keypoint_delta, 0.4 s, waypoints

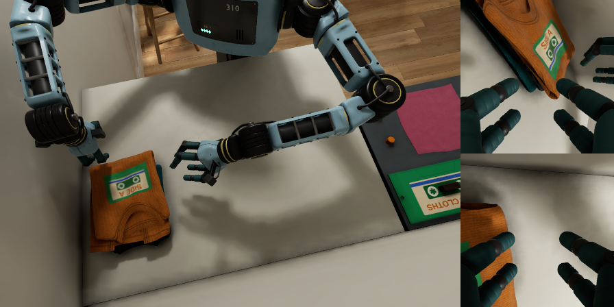R -399 641 268, -17 97 17, -23 -21 95, 43, tips 19 -30 131, 19 30 131, -19 30 131, -19 -30 131. L -149 638 207, -84 53 -8, -51 -76 40, 36, tips 19 26 131, 19 -26 131, -19 -26 131, -19 26 131. Base. Camera 754, -4 93 35, 100 4 0

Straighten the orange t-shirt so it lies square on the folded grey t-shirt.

R500500500499499504501501496t500500500i500499500m500500500r500500500 L520544449496456435487481482t500501500i500499500m500499500r500500500 B500500500
